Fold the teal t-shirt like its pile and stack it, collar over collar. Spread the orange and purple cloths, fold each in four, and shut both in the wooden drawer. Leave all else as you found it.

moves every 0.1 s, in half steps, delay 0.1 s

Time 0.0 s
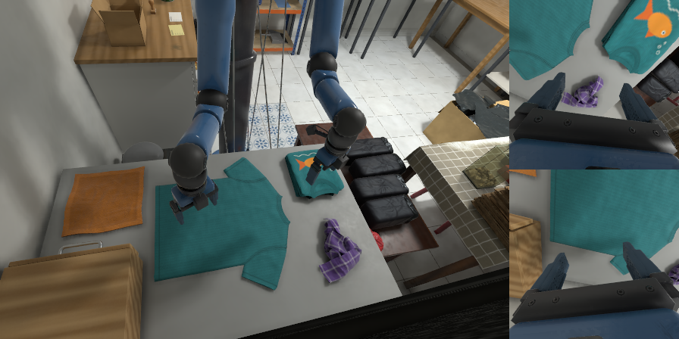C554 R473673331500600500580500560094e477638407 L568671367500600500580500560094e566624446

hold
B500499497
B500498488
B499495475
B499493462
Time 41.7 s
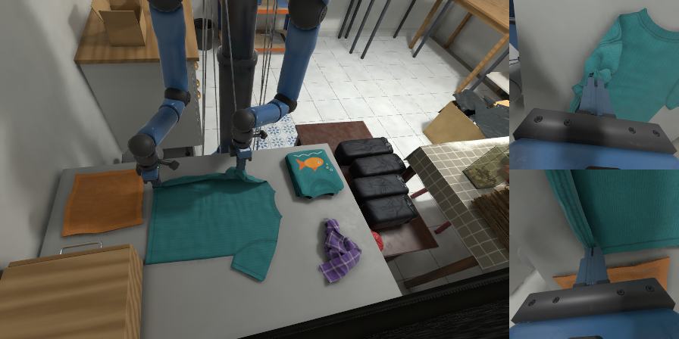C554 R424722380499600503516503401002e436676457 L504707394502599490529490405003e546676462

R503500483504500500500 L507508455506526499500
R502502481505500502500 L507516455509526500500
R503506483507500501500 L508522456509526500500
R503506483507500501500 L507526459510528502500
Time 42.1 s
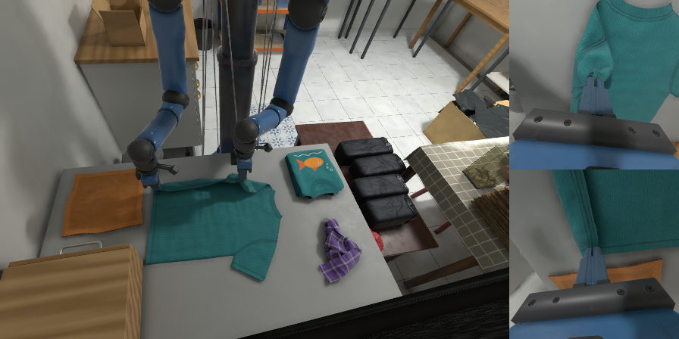C554 R425722377498600506516507401002e436675451 L506709384501600494509493401003e542676454

R502506486505500502500 L506526462512528501500
R503506488505500502500 L506526466512524501500
R503508488504500500500 L505528469512522503500
R503508488504500500500 L504532470513520505500
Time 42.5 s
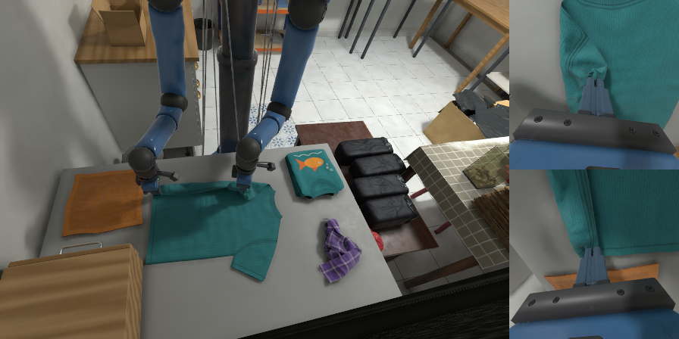C554 R426724373497599511516512402002e435674446 L507715376500600503489502401003e539675445

R501510488505500502500 L504534471514520507500
R501512488505500502500 L503536474513522505500
R502512490505500502500 L502536477511520506500
R500506496504500500500 L502522486506512504500
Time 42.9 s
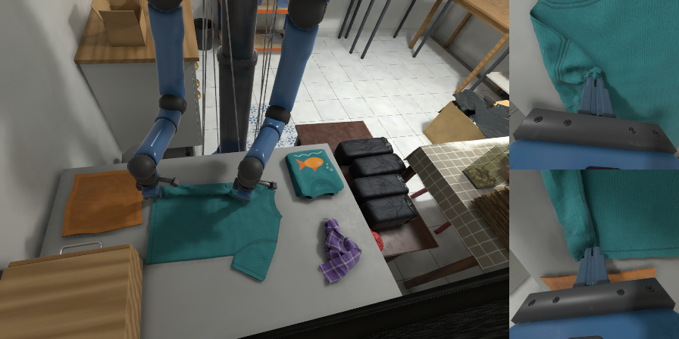C554 R426726370496599515516516402002e435673441 L508722369497599514473512405003e537673436

hold
R501500502
R501500502
hold
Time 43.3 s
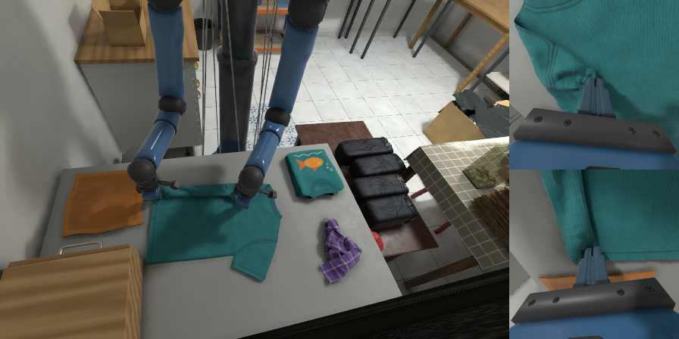C554 R426727370496598517515518403002e435673439 L509725367496598517467515407003e536672433

hold
R501502488 L508504494502498499500
R502504477503500501500 L516506488502494499500
R503504474 L519506484499494498500
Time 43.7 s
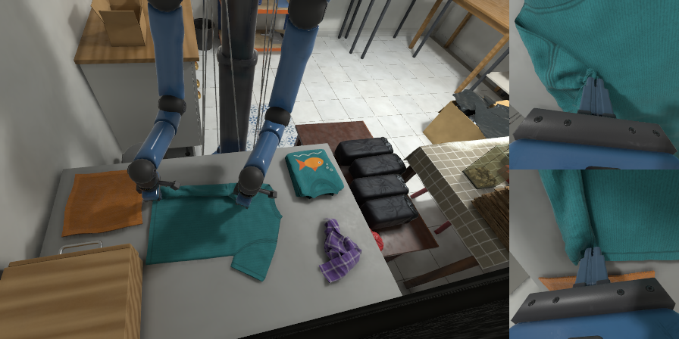C554 R426727369496598517515517403002e435672438 L509726367496598517468515406003e536672433

R502502477503500501500 L516506486499494498500
R501502484503500501500 L510506489500494500500
R501502488503500501510 L507504490499494498509
R501502493495500498500 L506502493495496498500
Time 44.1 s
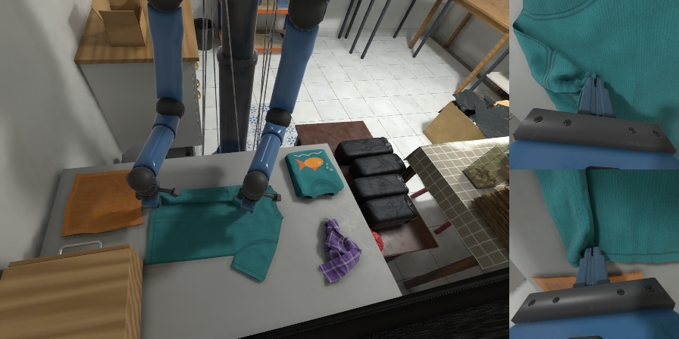C554 R427728364495598520515520403002e435670432 L513727364496598517473515405003e537671431

R500502496485500496522 L503502496489500496521
R502502499480500496500 L503502496488500497500
R501498497483500497521 L500500496486500498524
R501498493488500497500 L501502493488500497500
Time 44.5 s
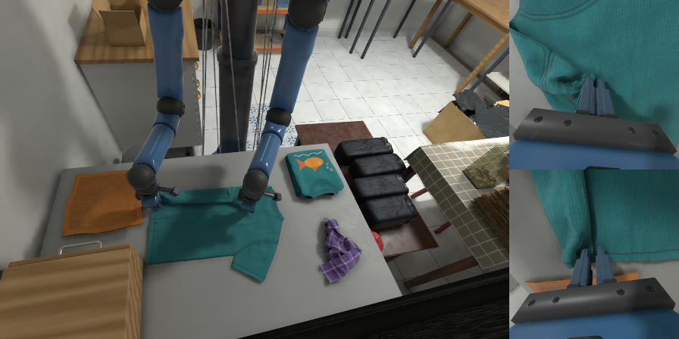C554 R427729363498599511516511402020e435671436 L513728363497599511475510404013e537672433

R503500488490500498503 L499502487490500498503
R502500481490500498500 L496502482492500497500
R503500479490500498500 L497500479490500498500
R503492479493500499500 L499492478490496498500
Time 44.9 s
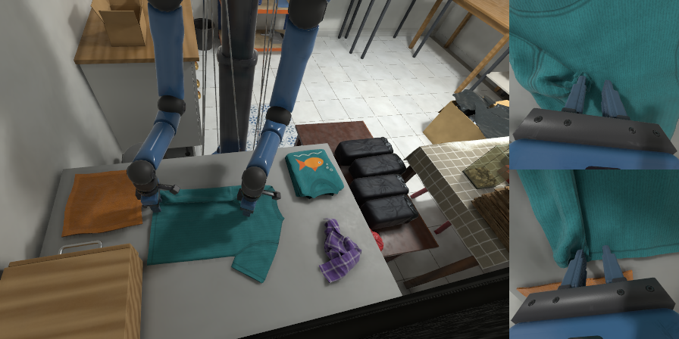C554 R428728360500600502516502401030e435672438 L513728360500600503475502403030e537672435

R504482480493500499500 L500484480488490499500
R506468480493500499500 L500470480488488497500
R508456479495500498500 L500456480488488497500
R508444479495500498500 L499444478488488499500
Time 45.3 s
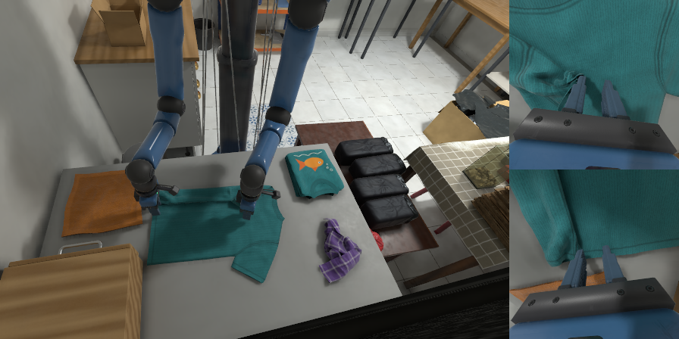C554 R429725355501600497516497401030e435672437 L513724355502600494480495402030e537672435

R507442481495500498500 L501442478488488499500
R505462487 L500462487
R502486495
hold
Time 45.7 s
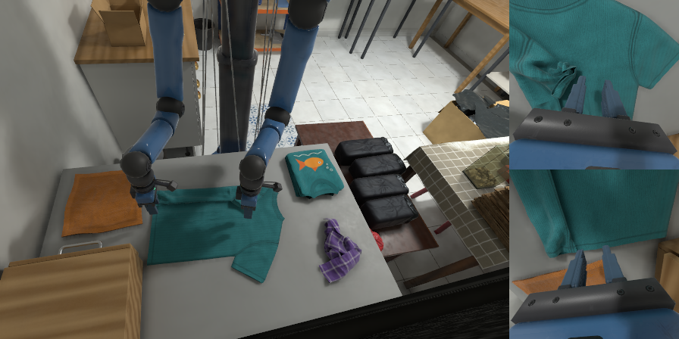C554 R430714351502600493516493401030e435671433 L513714351503599487488487402030e536672433

hold
hold
hold
L506504508502514499500
L512508516506526499500
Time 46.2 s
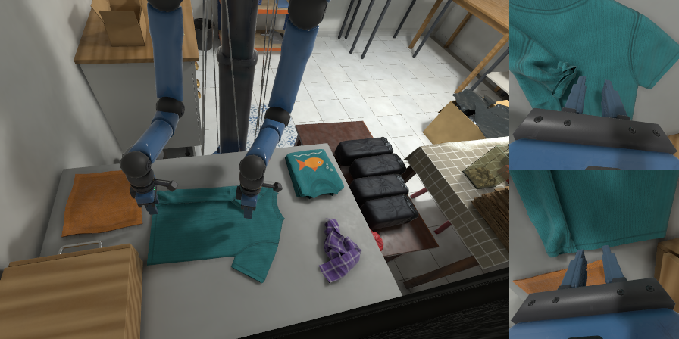C554 R430714351502600493516493401030e435671433 L513714351503599487486487402030e536672433

L514510520506530499500
L511512519506532499497
L510514517508532498500
L509516514508532498500
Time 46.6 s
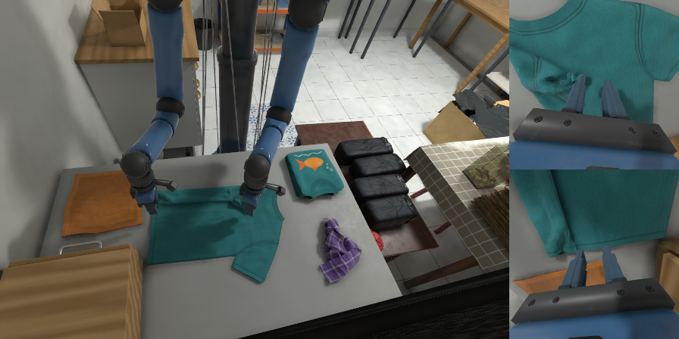C554 R430714351502600493516493401030e435671433 L516716356501600491463492407030e538673436

L507516510508532498500
L504516509506530499500
L503518507504522500500
L503522507504516500500
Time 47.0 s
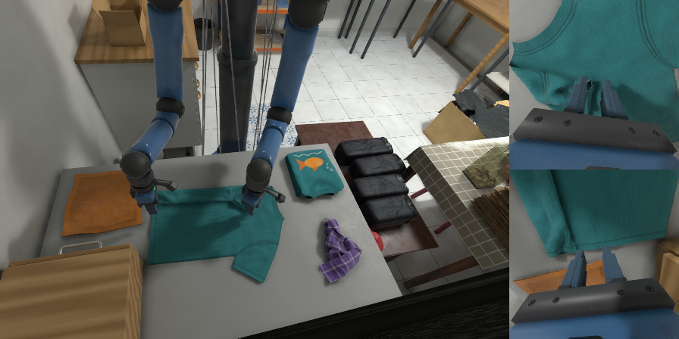C554 R430714351502600493516493401030e435671433 L517720358501600497443498418027e538673436

L500522504503512501500
L499524503502512499500
L502526504502512499500
L501526502503510501500
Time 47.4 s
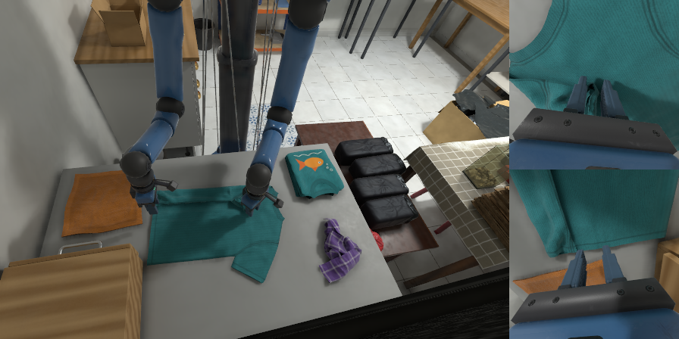C554 R430714351502600493516493401030e435671433 L517726359501600499435500424027e538673436

L501516502503506501500
L500504500
hold
L500498500500500500473
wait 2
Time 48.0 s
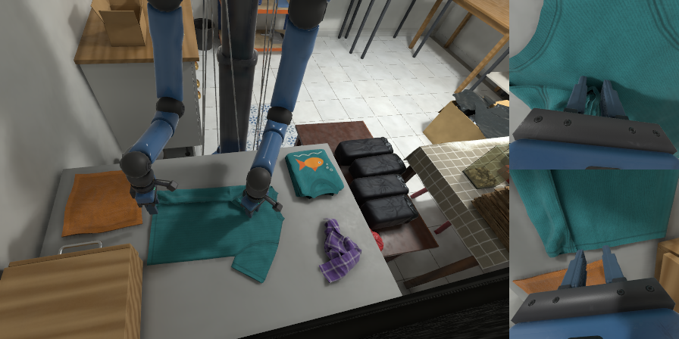C554 R430714351502600493516493401030e435671433 L517728359500600501432500427027e538673436

L500500500
hold
hold
hold
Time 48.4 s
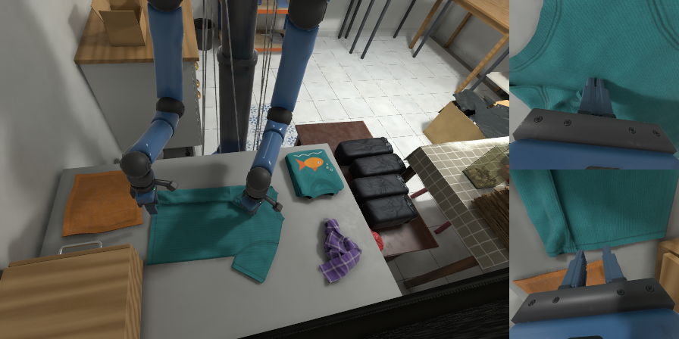C554 R430714351502600493516493401030e435671433 L517728359500600500432500427002e538673436

hold
hold
hold
L500496496503490496500
L502492490508480494500
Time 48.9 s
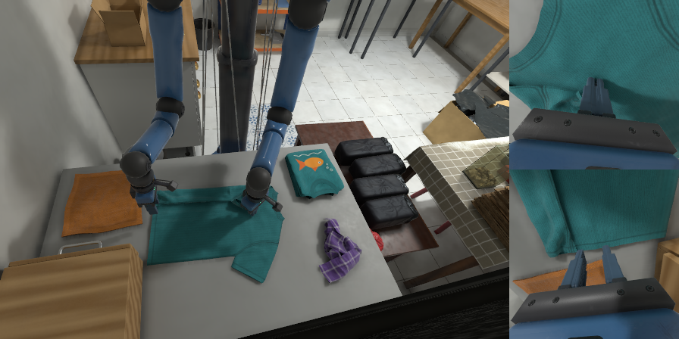C554 R430714351502600493516493401030e435671433 L517728359500600501432500427002e538673436

L502494486510478493500
L501496484509478491500
L501498484511478490500
L501498484509478491500
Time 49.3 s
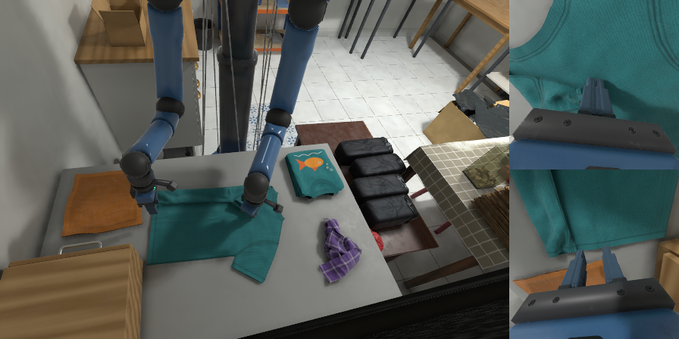C554 R430714351502600493516493401030e435671433 L518727356505600507445509417002e536670429

L502500481508476489500
L502502481508478489500
hold
L499500498502496499500
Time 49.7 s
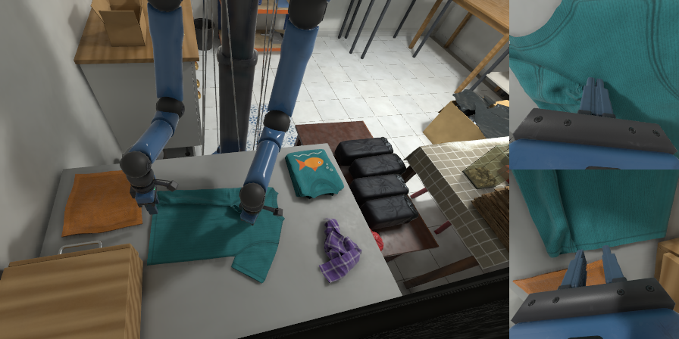C554 R430714351502600493516493401030e435671433 L518728352510598516461519410002e534666420

L500500500
hold
hold
L500498500500500500522
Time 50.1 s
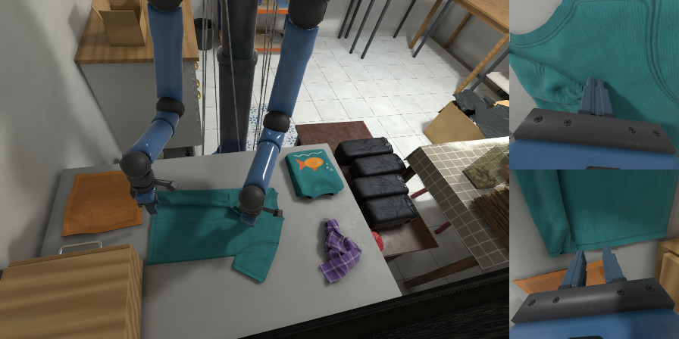C554 R430714351502600493516493401030e435671433 L518728352510598517462520410002e533665419

hold
hold
hold
hold
hold
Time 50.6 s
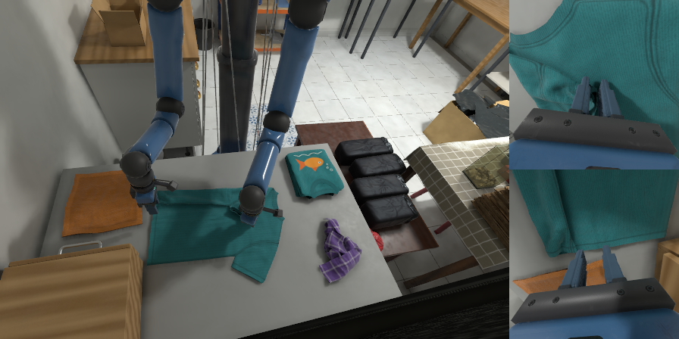C554 R430714351502600493516493401030e435671433 L518727352510598517462520410024e533665419

L499498498498500501500
L498480490490500502500
L493462481483502506500
L492454477480502509500
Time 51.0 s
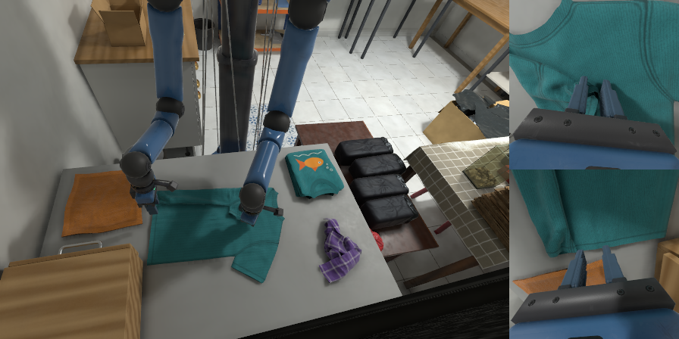C554 R430714351502600494516493401030e435671433 L518724350509599512462515409024e534666420

L494454478480502509500
L495454476479502507500
L494458478481502507500
L496474486
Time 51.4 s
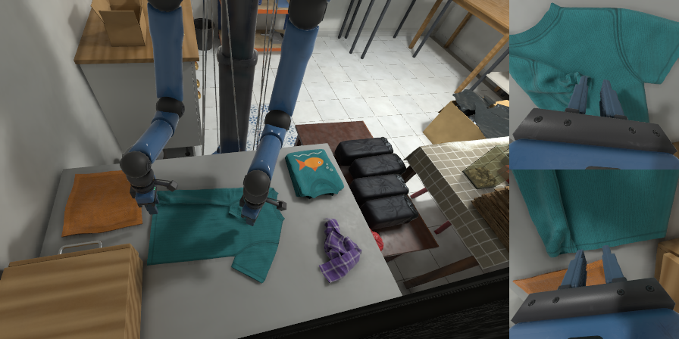C554 R430714351502600493516493401030e435671433 L516714345503600496460498408024e535668423

hold
L500500500500500500500
hold
B501500500
B505501500
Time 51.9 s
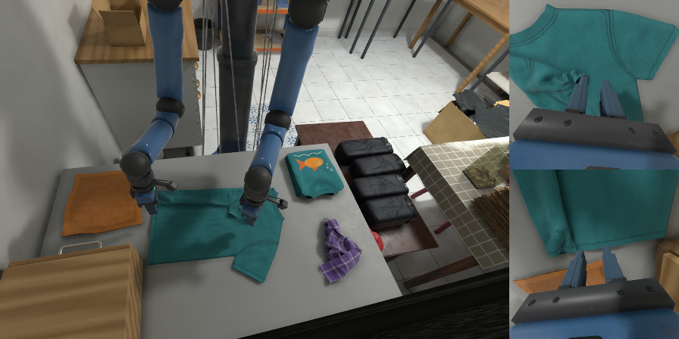C554 R430714351502600493516493401030e435671433 L516712344502600494460495409024e535668423

B512503500
B520505500
B523506500
B521505499
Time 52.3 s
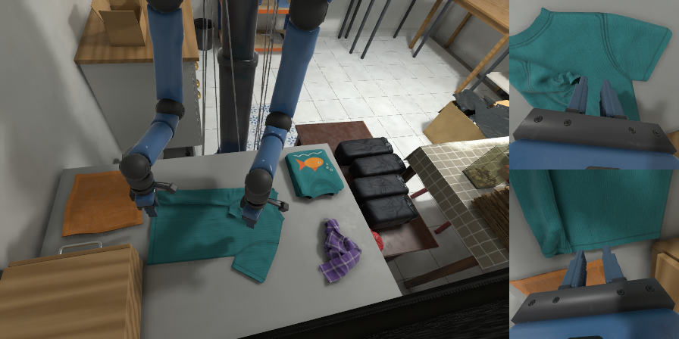C554 R431713347502600493516493401030e436671429 L517712340502600493460494409024e536668419

B515503499
hold
hold
hold
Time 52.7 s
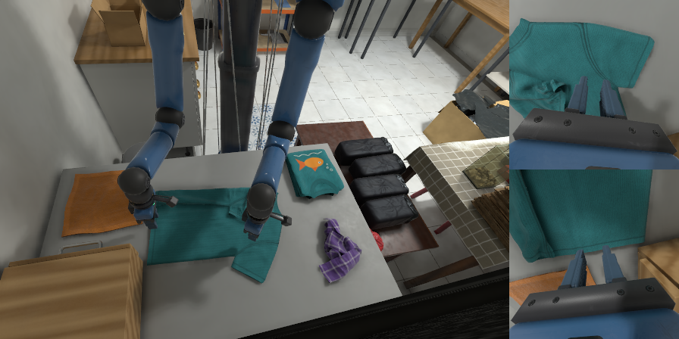C554 R432714338502600494515494401030e437671421 L518713331502600494460495409024e537668411

hold
hold
hold
hold
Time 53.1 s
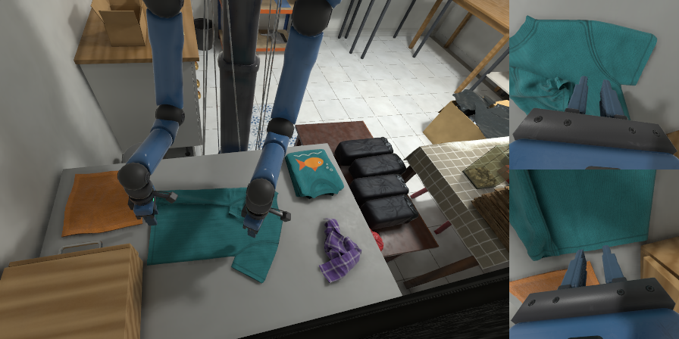C554 R432713341502600493515493401030e437671422 L518712333502600493459495409024e537668412

hold
hold
hold
R500500500 L500500500
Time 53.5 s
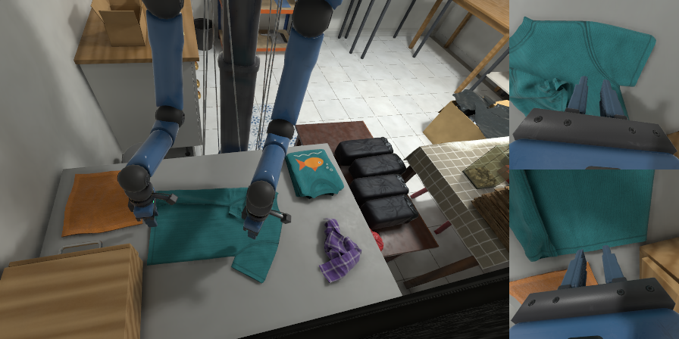C554 R432714340502600493515493401030e437671422 L518712332502600494459495409024e537668412

R500510500e500510500 L500512500e500510500
R500526500e500526500 L500526500e500526500
R500536500e500536500 L500534500e500536500
R500532500e499534498 L500530500e499534498
